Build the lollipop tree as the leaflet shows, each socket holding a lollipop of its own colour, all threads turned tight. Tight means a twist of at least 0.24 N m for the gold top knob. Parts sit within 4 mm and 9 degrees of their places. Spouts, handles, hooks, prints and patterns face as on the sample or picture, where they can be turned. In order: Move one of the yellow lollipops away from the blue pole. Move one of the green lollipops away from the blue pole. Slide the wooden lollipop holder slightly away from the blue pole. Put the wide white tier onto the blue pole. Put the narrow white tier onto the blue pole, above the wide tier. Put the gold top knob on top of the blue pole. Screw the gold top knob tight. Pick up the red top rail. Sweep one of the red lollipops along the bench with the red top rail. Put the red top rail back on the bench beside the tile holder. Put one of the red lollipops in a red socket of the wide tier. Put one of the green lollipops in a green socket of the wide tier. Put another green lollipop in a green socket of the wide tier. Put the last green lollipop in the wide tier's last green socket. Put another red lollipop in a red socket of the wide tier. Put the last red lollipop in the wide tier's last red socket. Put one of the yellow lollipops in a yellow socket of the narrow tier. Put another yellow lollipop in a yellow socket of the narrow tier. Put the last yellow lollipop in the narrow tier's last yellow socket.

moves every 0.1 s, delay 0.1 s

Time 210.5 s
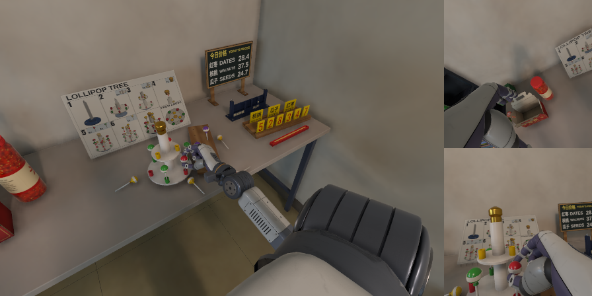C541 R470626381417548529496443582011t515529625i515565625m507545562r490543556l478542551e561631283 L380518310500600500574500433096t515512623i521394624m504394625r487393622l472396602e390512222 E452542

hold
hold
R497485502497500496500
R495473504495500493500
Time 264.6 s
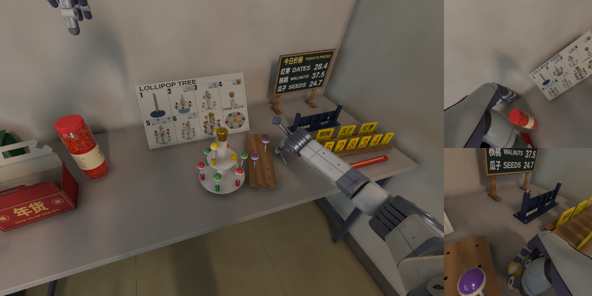C542 R562645413467588533570500571012t515527624i515563625m506544570r490540562l479540556e597601303 L437518359500600500530500405096t515512623i521394624m504394625r487393622l472396602e402512278 E482542

R500465497506486508500
R498465497507485509500i501491498m500500497r500501497l500500498
R497467496508484509500
R497467497508484509500m500500497r500501498l500501498
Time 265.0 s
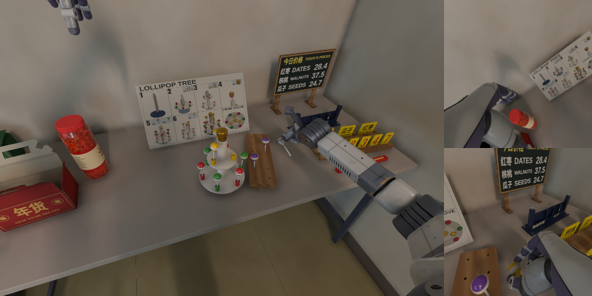C542 R561631412452581533556499583012t515527624i515563625m507544567r490540559l479540553e606595300 L437517359500600500530500405096t515512623i521394624m504394625r487393622l472396602e402512278 E482542

R497467497508484510500e520478494
R497467497508484510500m500501498r499501499l500501499
R497468496508485510500
R496467495508485511500
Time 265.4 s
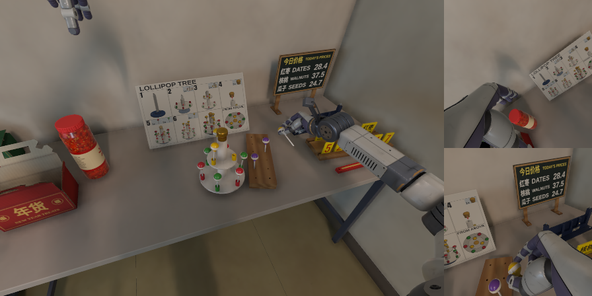C542 R559617410435570529536495593012t515527624i515563626m507544564r490541557l478541552e614587297 L437517359500600500530500405096t515512623i521394624m504394625r487393622l472396602e402512278 E482542

R493468494508486511500m500500499r500502499l500501499
R490469493508486512500
R487472491508486512500
R484475488508486512500
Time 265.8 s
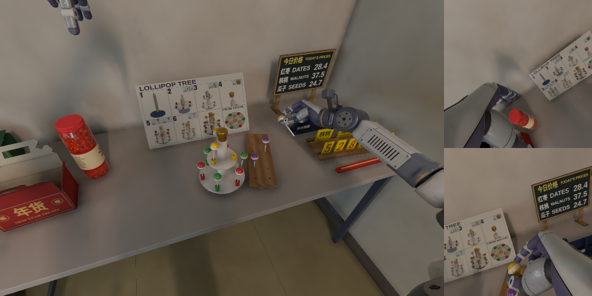C542 R556603407420556522518488598012t515527624i515563626m507545563r490543556l478542551e616584295 L437517359500600500530500405096t515512623i521394624m504394625r487393622l472396602e402512278 E482542

R480479485508486513500
R477483484508487513500
R475488482507487514500
R474492481507488514500
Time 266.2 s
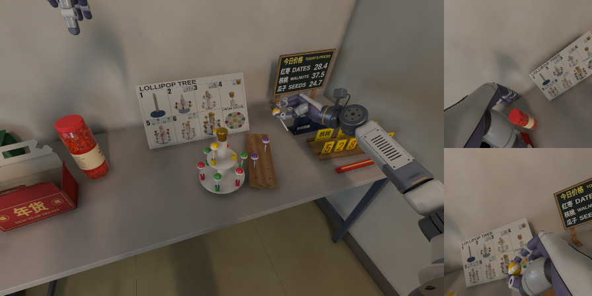C542 R547593401408539511502478597012t515527624i515563626m507545563r490543556l478542551e611594294 L437517359500600500530500405096t515512623i521394624m504394625r487393622l472396602e402512278 E482542

R473497481507488514500
R472501481507488515500
R472502481506489516500
R472503480505490516500
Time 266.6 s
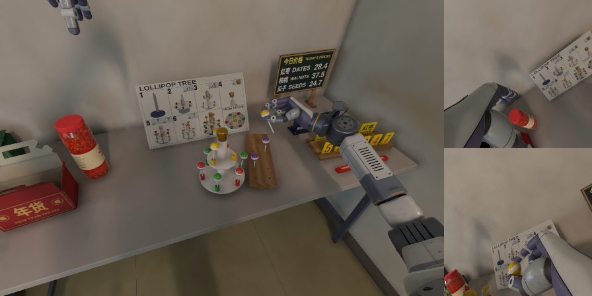C542 R536590393402519497491467594012t515527624i515563626m507545563r490543556l478542551e601606293 L437517359500600500530500405096t515512623i521394624m504394625r487393622l472396602e402512278 E482542

R472503481505490516500
R472503481505491517500
R472502481504491518500e465520496
R472504481503492518500e466518495
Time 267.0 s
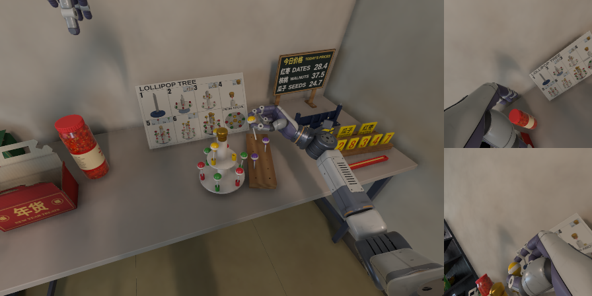C542 R524590385401497484487457589012t515527624i515563626m507545563r490543556l478542551e586617292 L437517359500600500530500405096t515512623i521394624m504394625r487393622l472396602e402512278 E482542

R474509482502493516500
R478515485501494514500
R487518491501496508500
R495518497
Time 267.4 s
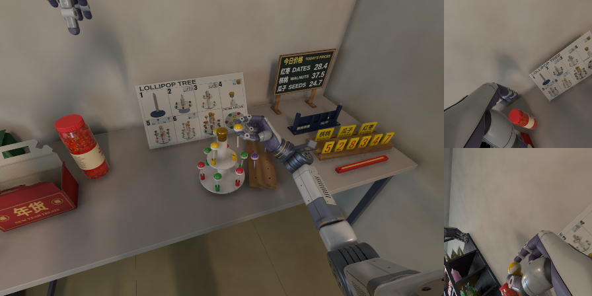C542 R514593377407475474489451587012t515527624i515563626m507545563r490543556l478542551e572624289 L437517359500600500530500405096t515512623i521394624m504394625r487393622l472396602e402512278 E482542

R500512500
R501505500500500500500
hold
hold
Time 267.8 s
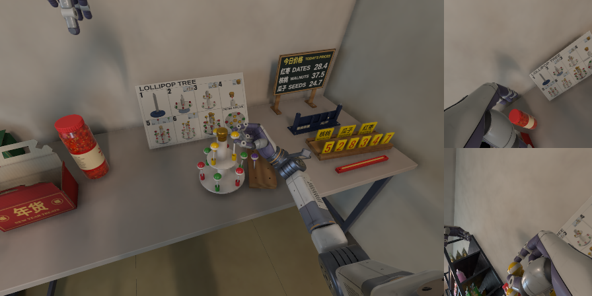C542 R513598376408472472489450586012t515527624i515563626m507545563r490543556l478542551e569625289 L437517359500600500530500405096t515512623i521394624m504394625r487393622l472396602e402512278 E482542

R500502501
R500504502499500500500
R500506502
R500506500
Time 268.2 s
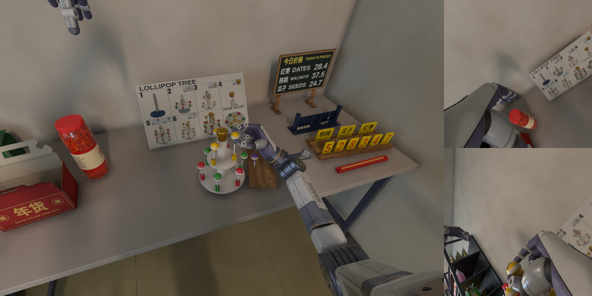C542 R513599376408472473489451587012t515527624i515563626m507545563r490543556l478542551e569625289 L437517359500600500530500405096t515512623i521394624m504394625r487393622l472396602e402512278 E482542

R500506500
R500506500
R500504500
hold
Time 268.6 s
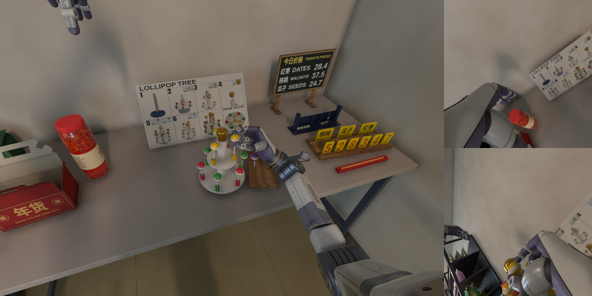C542 R513601377408472473489451587012t515527624i515563626m507545563r490543556l478542551e568625289 L437517359500600500530500405096t515512623i521394624m504394625r487393622l472396602e402512278 E482542

hold
hold
R500505500
R500510500499500500500
R501510502496500502500
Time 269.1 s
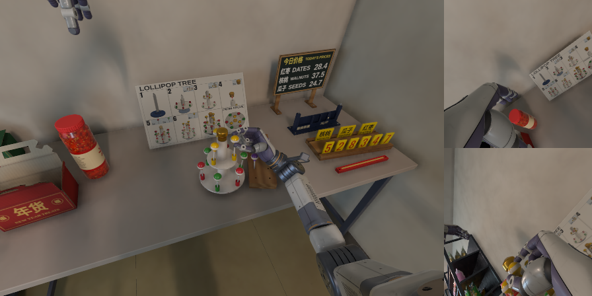C542 R513603377408472473489451587012t515527624i515563626m507545563r490543556l478542551e568625289 L437517359500600500530500405096t515512623i521394624m504394625r487393622l472396602e402512278 E482542

R503508504493500504500
R502505503495500504500
R501502501
hold
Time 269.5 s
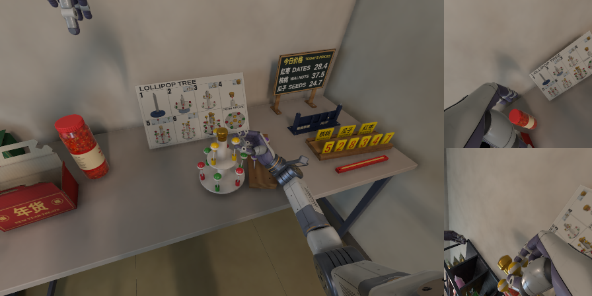C542 R514605378409466475491457590012t515527624i515563626m507545563r490543556l478542551e566626289 L437517359500600500530500405096t515512623i521394624m504394625r487393622l472396602e402512278 E482542

hold
Rt501505499i501495499
R501501501t499500500i500499500
R502501501t500498500i500502500
R504501501t500496500i500504500
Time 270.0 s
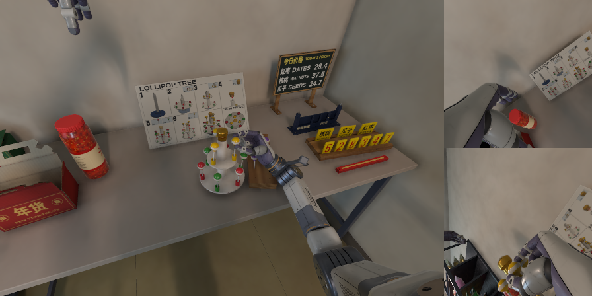C542 R514605378409466475491456590013t515527624i515564626m507545563r490543556l478542551e566626289 L437517359500600500530500405096t515512623i521394624m504394625r487393622l472396602e402512278 E482542

R511502502t500493500i500509499m500500502r500499502l500499501
R519501503t500495500i500507499m500497504r500498505l501497503e503499501
R527488498t500499500i500504500m500500506r500499504l500499504e510501494
R531474490m500500506r500498506l500500505
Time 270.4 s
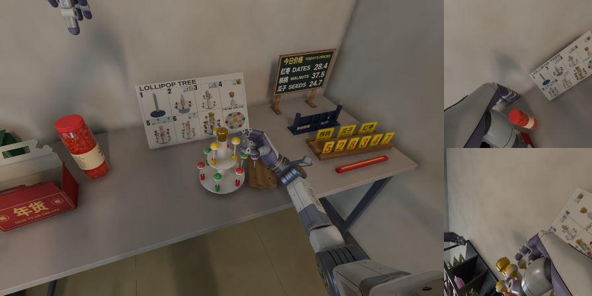C542 R518606378409466475491457590022t515520625i515572625m507544565r490542558l478541552e568625290 L437517359500600500531500405096t515512623i521394624m504394625r487393622l472396602e402512278 E482542

R532463485i500499500m500500506r500499505l501499505
R528461483m500499505r500499504
R523466485r500500502l501499503
R517475489
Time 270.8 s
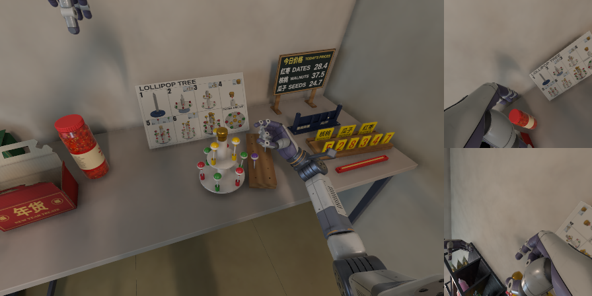C542 R531593373409467475491456590021t515521625i515572625m507543572r490540565l479539558e577626284 L437517359500600500530500405096t515512623i521394624m504394625r487393622l472396602e402512278 E482542

R509487495r500500501
hold
R500500500
hold
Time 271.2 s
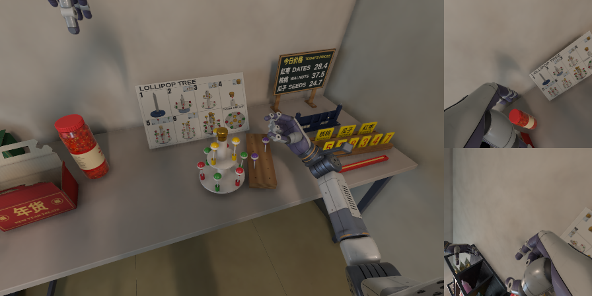C542 R535586370409467475491457590021t515521625i515572625m507543574r490540566l479539560e581625281 L437517359500600500530500405096t515512623i521394624m504394625r487393622l472396602e402512278 E482542

hold
R500500500
hold
hold
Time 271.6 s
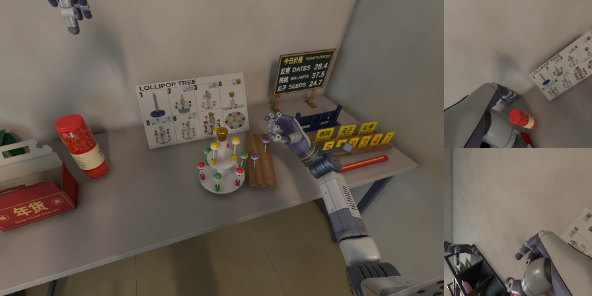C542 R535586370409466475491456590021t515521625i515572625m507543574r490540566l479539560e581625281 L437517359500600500530500405096t515512623i521394624m504394625r487393622l472396602e402512278 E482542

hold
hold
hold
hold
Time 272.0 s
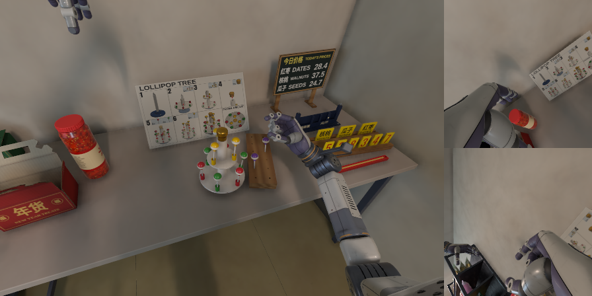C542 R535586370409466475491456590021t515521625i515572625m507543574r490540566l479539560e581625281 L437517359500600500530500405096t515512623i521394624m504394625r487393622l472396602e402512278 E482542

done
